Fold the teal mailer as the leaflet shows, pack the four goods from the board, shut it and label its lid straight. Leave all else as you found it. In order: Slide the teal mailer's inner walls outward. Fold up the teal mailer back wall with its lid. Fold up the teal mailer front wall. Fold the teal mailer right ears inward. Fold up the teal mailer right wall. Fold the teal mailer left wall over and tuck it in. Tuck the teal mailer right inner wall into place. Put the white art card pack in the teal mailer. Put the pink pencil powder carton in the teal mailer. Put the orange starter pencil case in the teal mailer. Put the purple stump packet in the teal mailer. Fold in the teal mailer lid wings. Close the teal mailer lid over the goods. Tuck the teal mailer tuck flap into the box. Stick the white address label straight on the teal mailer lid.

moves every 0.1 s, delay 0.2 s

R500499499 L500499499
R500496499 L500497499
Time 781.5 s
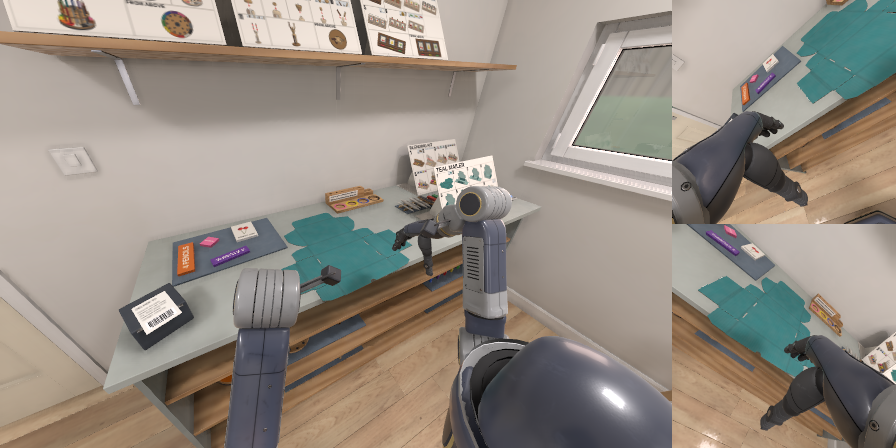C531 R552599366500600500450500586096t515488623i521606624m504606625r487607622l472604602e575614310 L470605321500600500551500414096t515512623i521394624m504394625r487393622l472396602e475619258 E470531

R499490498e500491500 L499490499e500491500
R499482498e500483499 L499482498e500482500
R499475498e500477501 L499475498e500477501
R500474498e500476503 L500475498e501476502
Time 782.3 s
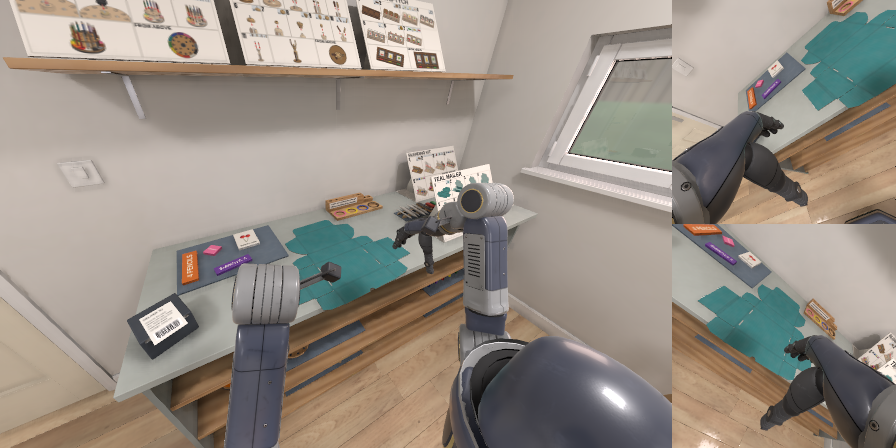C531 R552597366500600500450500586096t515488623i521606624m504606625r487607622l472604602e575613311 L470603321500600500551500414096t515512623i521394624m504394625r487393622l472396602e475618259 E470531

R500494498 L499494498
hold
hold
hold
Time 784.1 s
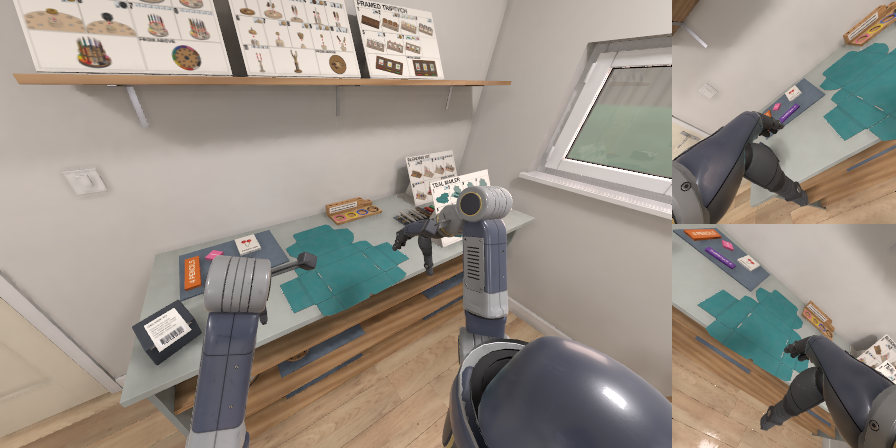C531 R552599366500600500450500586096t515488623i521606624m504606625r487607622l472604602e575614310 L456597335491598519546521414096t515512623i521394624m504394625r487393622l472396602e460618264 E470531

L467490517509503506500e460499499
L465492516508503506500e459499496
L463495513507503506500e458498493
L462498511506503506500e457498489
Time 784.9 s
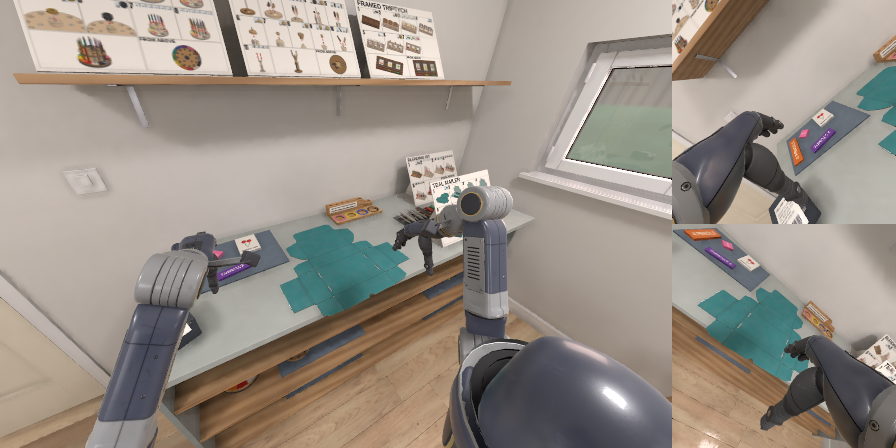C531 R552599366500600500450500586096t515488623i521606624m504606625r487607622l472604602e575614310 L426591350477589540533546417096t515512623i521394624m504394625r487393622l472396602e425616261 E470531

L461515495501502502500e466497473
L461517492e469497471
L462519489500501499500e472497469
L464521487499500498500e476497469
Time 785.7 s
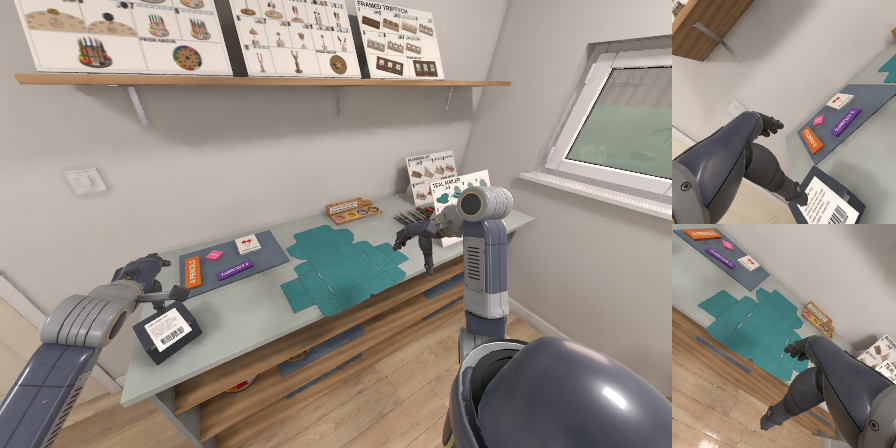C531 R553599366500600500450500586096t515488623i521606624m504606625r487607622l472604602e576614310 L393605346476587542529548417096t515512623i521394624m504394625r487393622l472396602e398614236 E470531

L478516484499498497500e491497478
L481514485500498497500e493498481
L485512487500499497500e495498484
L489509489500499497500e496498488
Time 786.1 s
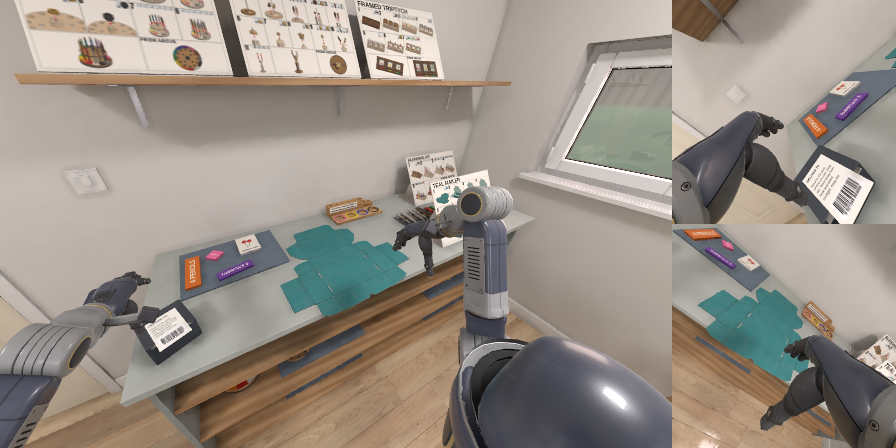C531 R553599366500600500450500586096t515488623i521606624m504606625r487607622l472604602e576614310 L382614339479589541533546417096t515512623i521394624m504394625r487393622l472396602e393613225 E470531

L493505492e498498492
L496503495
hold
hold
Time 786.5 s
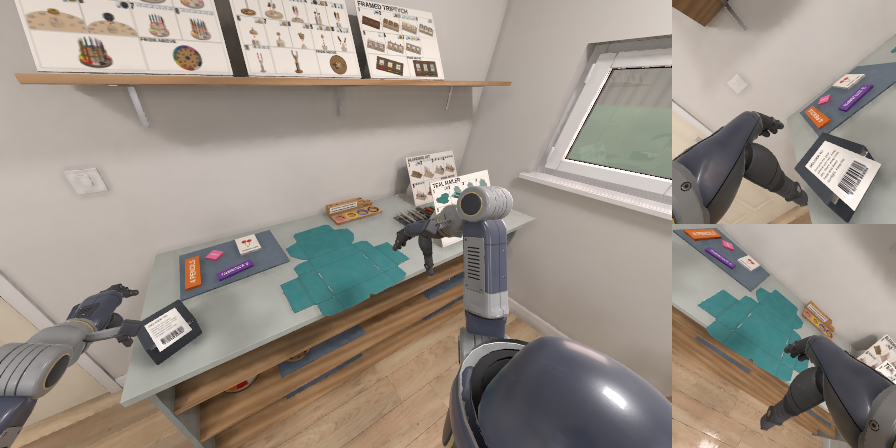C531 R553599366500600500450500586096t515488623i521606624m504606625r487607622l472604602e576614310 L377618335482589541536545418096t515512623i521394624m504394625r487393622l472396602e391612218 E470531

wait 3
L500498498
hold
L500499498
hold
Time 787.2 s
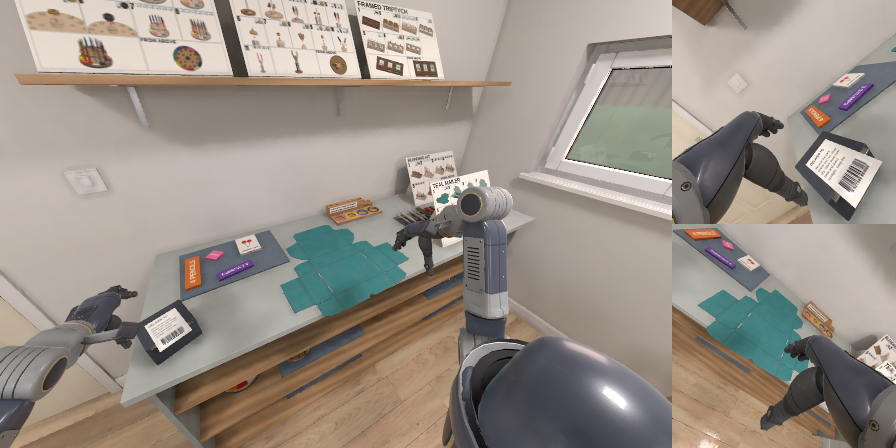C531 R553599366500600500450500586096t515488623i521606624m504606625r487607622l472604602e576614310 L377618334482589541536545418096t515512623i521394624m504394625r487393622l472396602e391612218 E470531

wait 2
R496500502501500500500
R487502510502500502500
R474505521504500504500
R461509530506500505500
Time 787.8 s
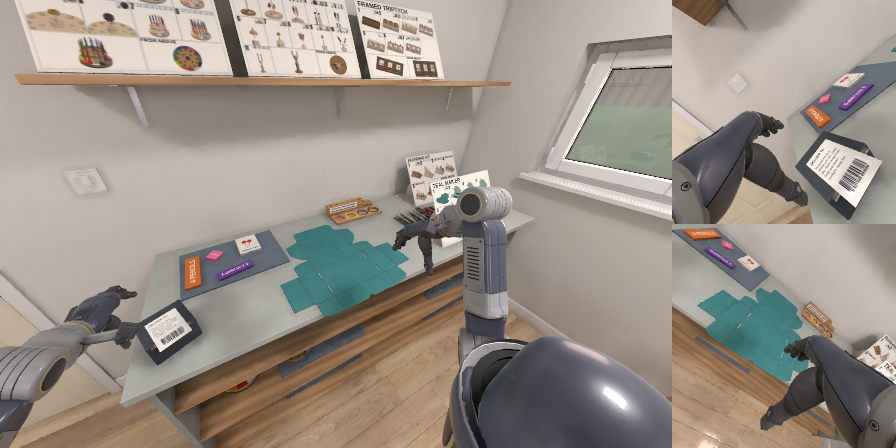C531 R551599367500600501450499586096t515488623i521606624m504606625r487607622l472604602e574615310 L376618334482589541536545418096t515512623i521394624m504394625r487393622l472396602e391612218 E470531

R448512535507499505500
R436514537509499506500
R426516536510498507500
R418519530511497507500
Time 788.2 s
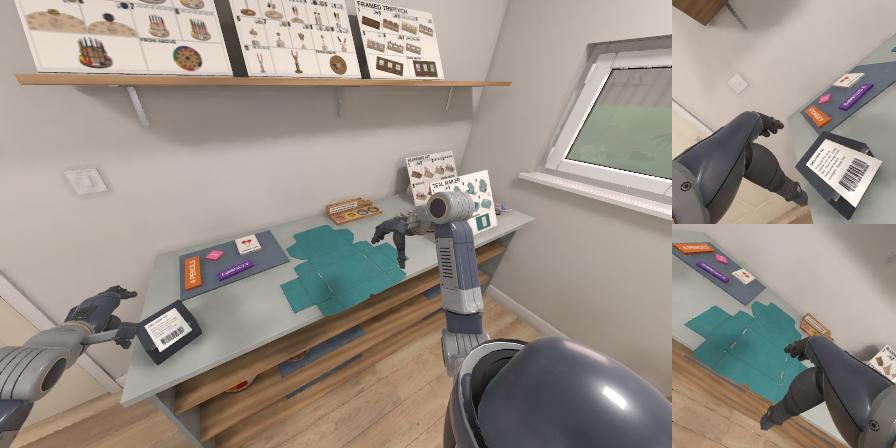C531 R536603379493599507449490586096t515488623i521606624m504606625r487607622l472604602e567617313 L376618334482589541536545418096t515512623i521394624m504394625r487393622l472396602e391612218 E470531

R415519521512496507500
R416519511512495506500
R422517503511495506500
R432515496510494505500
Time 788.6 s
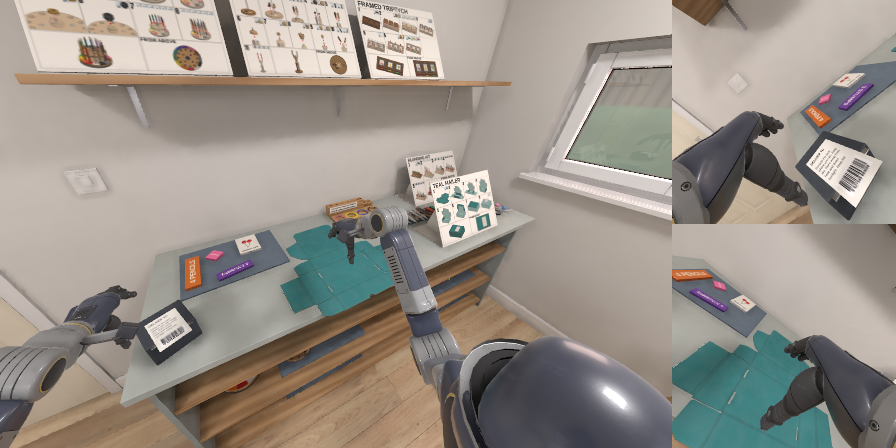C531 R496612394481596523447471580096t515488623i521606624m504606625r487607622l472604602e549622313 L377618334482589541536545418096t515512623i521394624m504394625r487393622l472396602e392612218 E470531

R446511492508495504500
R462508492506496504500
R480504495
R494501497
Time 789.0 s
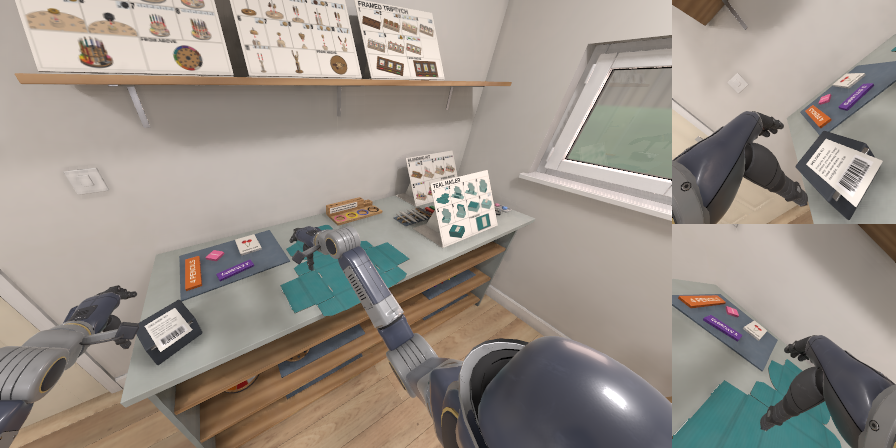C531 R469618393474591533443458571096t515488623i521606624m504606625r487607622l472604602e541625310 L377618334482589541536545418096t515512623i521394624m504394625r487393622l472396602e392612218 E470531

hold
R501499499
hold
hold
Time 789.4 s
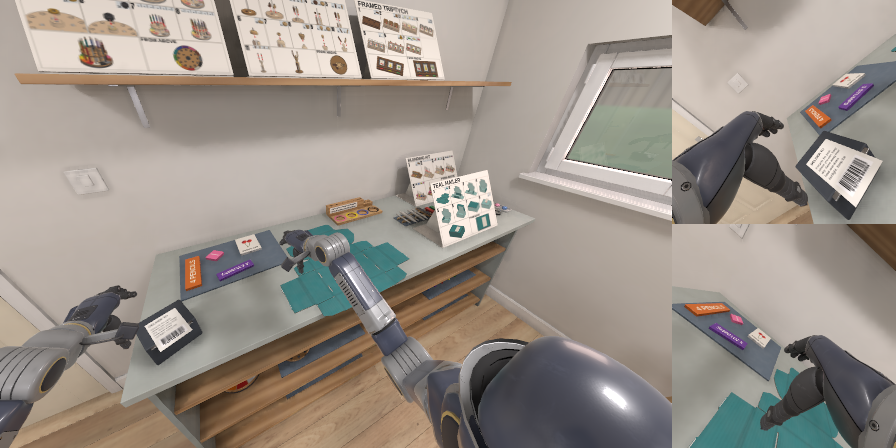C531 R465618392472590534443456569096t515488623i521606624m504606625r487607622l472604602e541626310 L377618334482589541536545418096t515512623i521394624m504394625r487393622l472396602e392613218 E470531

hold
hold
R502498499
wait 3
B500499500
B502494500
B504486499
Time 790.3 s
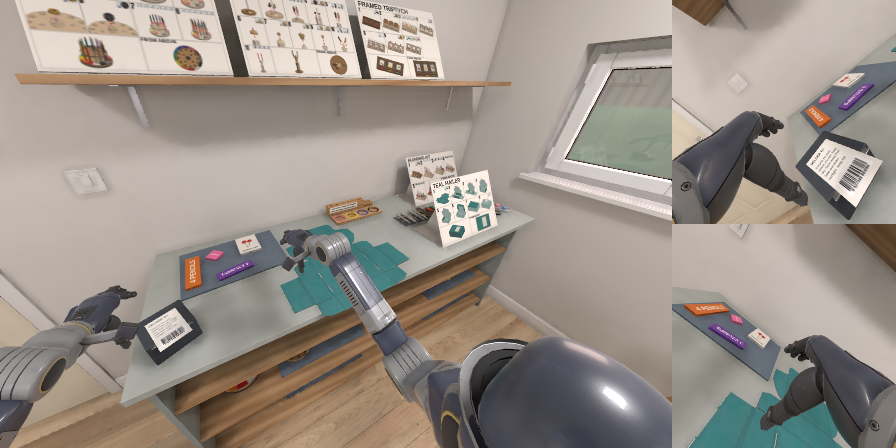C531 R466618392472590534443456569096t515488623i521606624m504606625r487607622l472604602e541625310 L377618334482589541536545418096t515512623i521394624m504394625r487393622l472396602e392612218 E470531

L502499501499500500500 B507476499
B509467498
B512459498
B514453497
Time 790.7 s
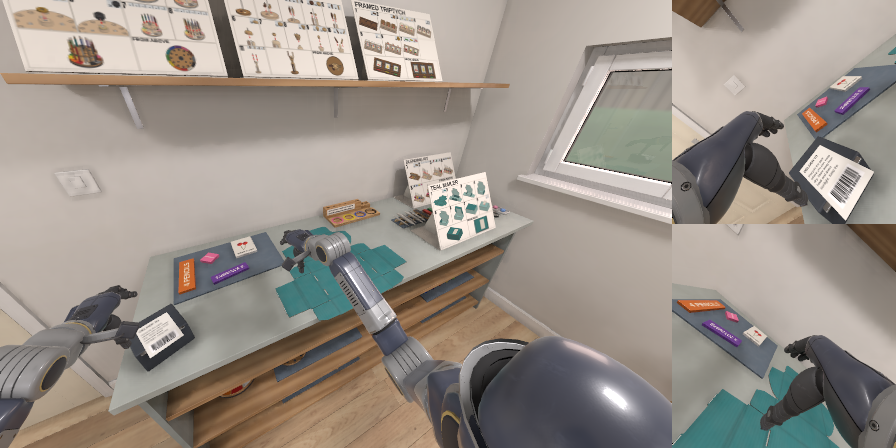C531 R466618393472590534443456569096t515488623i521606624m504606625r487607622l472604602e542625311 L377619335483590540536544418096t515512623i521394624m504394625r487393622l472396602e392612219 E470531

B515447497
B516442497
B517438497
B518436496
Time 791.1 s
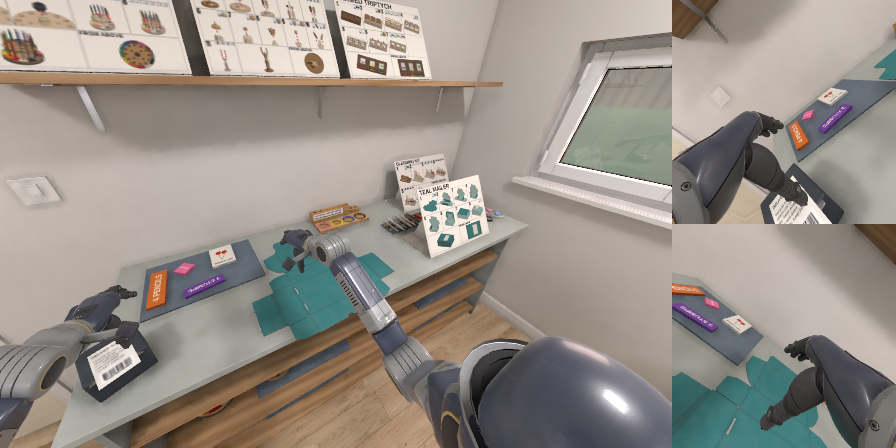C531 R466618393472590534443456570096t515488623i521606624m504606625r487607622l472604602e539625308 L377619334482590540536544418096t515512623i521394624m504394625r487393622l472396602e390612216 E470531

B519435496
B519435497
B518436497
B517438497
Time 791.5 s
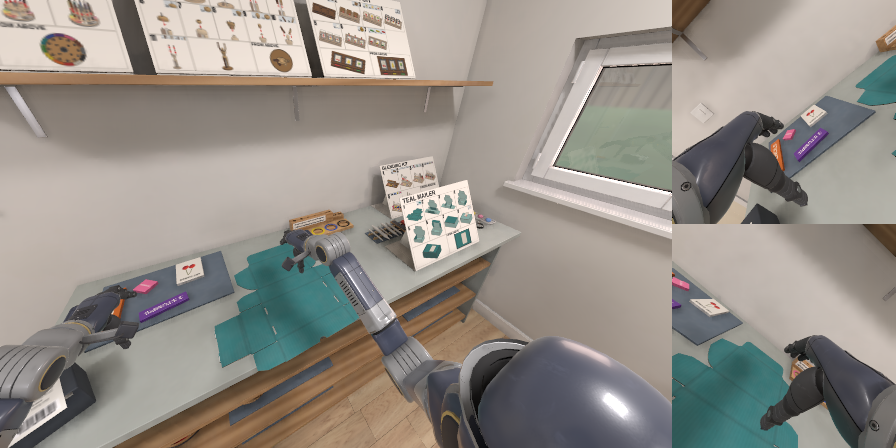C531 R466618392472590534443456569096t515488623i521606624m504606625r487607622l472604602e538625307 L377618334482590540536544418096t515512623i521394624m504394625r487393622l472396602e389612215 E470531

B516443497
B515448497
B513454497
B511462498
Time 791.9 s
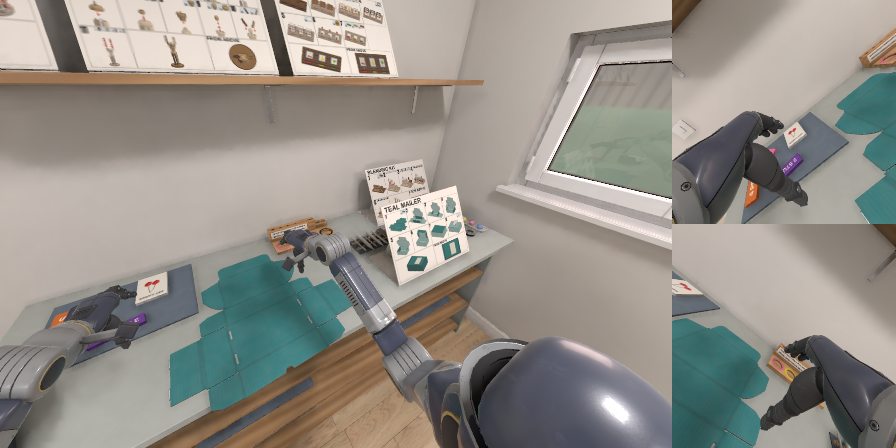C532 R465618392472590534443456570096t515488623i521606624m504606625r487607622l472604602e538625307 L376618334482590540536544418096t515512623i521394624m504394625r487393622l472396602e389612215 E470531

B509470498
B506478499
B503487499
hold
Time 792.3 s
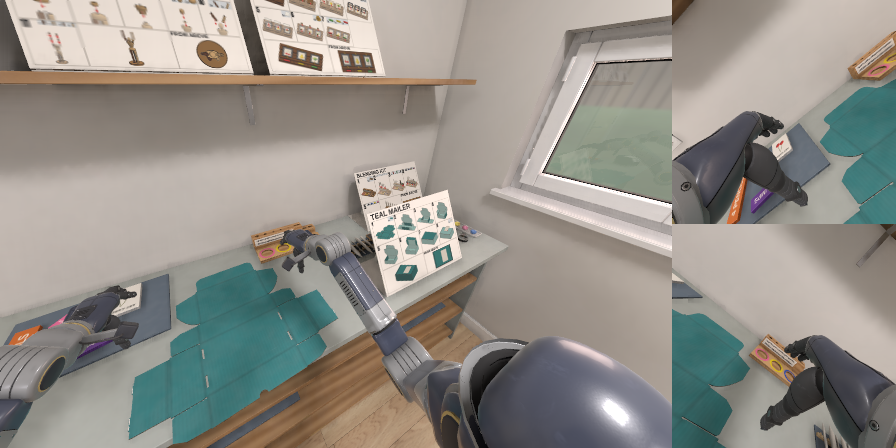C532 R465618392472590534443456570096t515488623i521606624m504606625r487607622l472604602e540625309 L376618334482590540536544418096t515512623i521394624m504394625r487393622l472396602e391612217 E470531

hold
hold
hold
hold
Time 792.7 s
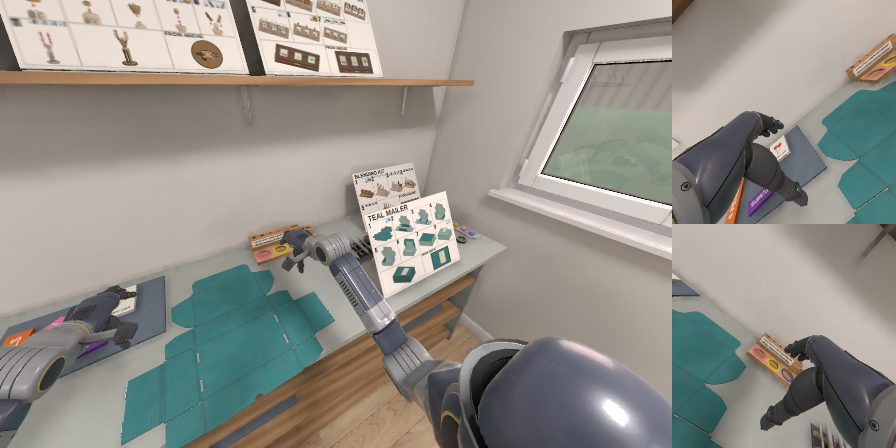C531 R466618392472590534443456569096t515488623i521606624m504606625r487607622l472604602e541626310 L377618334482590540536544418096t515512623i521394624m504394625r487393622l472396602e391612218 E470531

hold
hold
hold
hold
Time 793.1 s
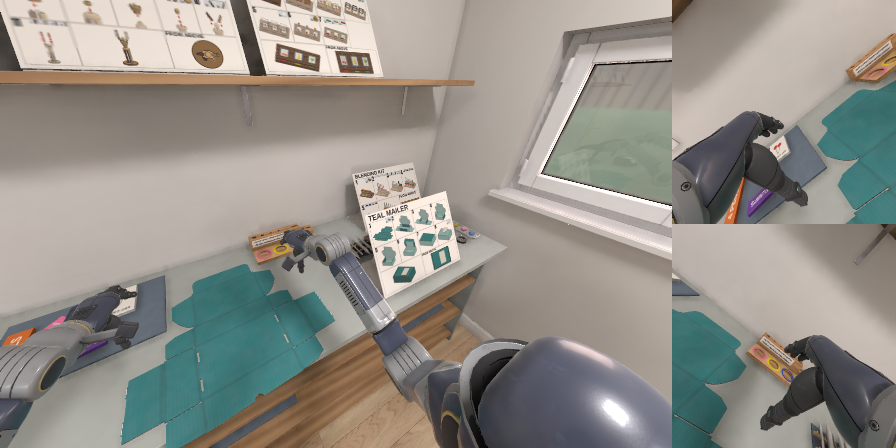C531 R466618392472590534443456570096t515488623i521606624m504606625r487607622l472604602e540625309 L377618334482590540536544418096t515512623i521394624m504394625r487393622l472396602e391612218 E470531

E512508
E539526
E571548
E594564
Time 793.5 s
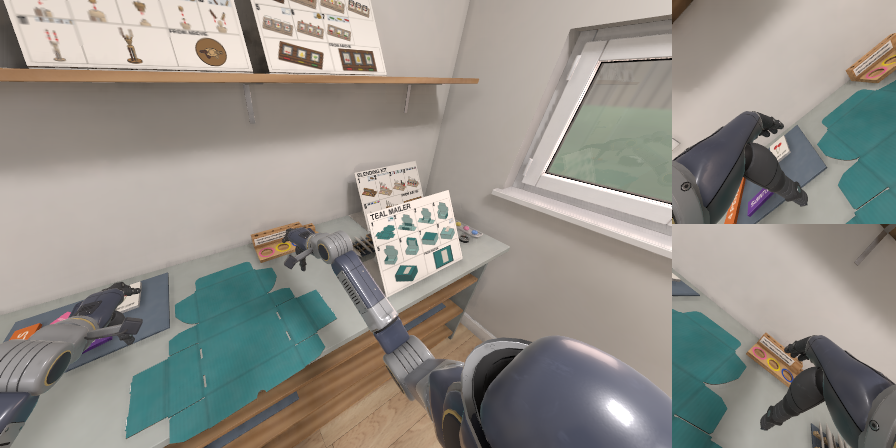C532 R470618393473590535445456571096t515488623i521606624m504606625r487607622l472604602e543625309 L379618337483590541534544417096t515512623i521394624m504394625r487393622l472396602e391612221 E471532

E598567
E581555
E549534
hold
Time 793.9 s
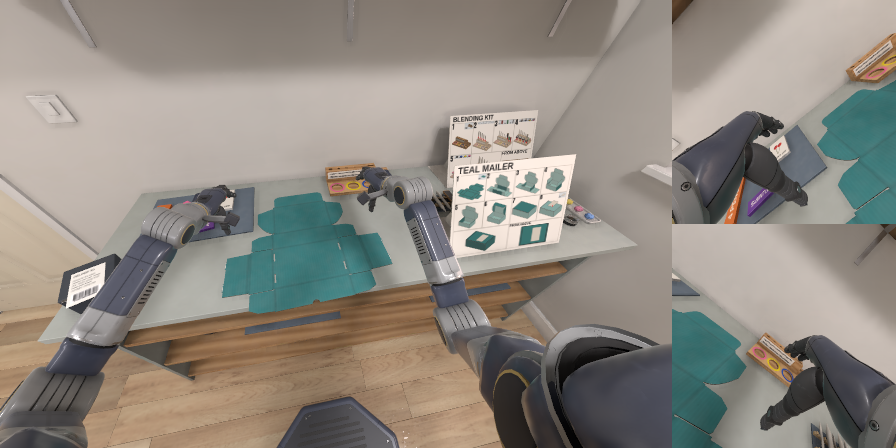C549 R541611394489590543479456587096t515488623i521606624m504606625r487607622l472604602e573619287 L436612381502590544496544410096t515512623i521394624m504394625r487393622l472396602e398606270 E495549

hold
hold
hold
hold
